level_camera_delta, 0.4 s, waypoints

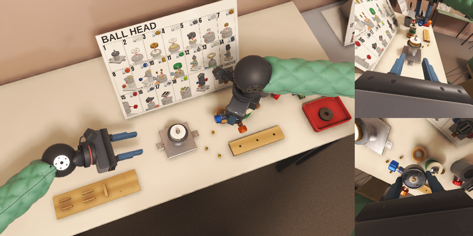R 174 827 354, -1 100 -3, 42 3 91, 61. L -120 843 260, 88 35 32, 35 0 -94, 45. Camera 950, 0 93 37, 100 0 0

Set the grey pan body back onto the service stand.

R345483454502500499494 L500500500
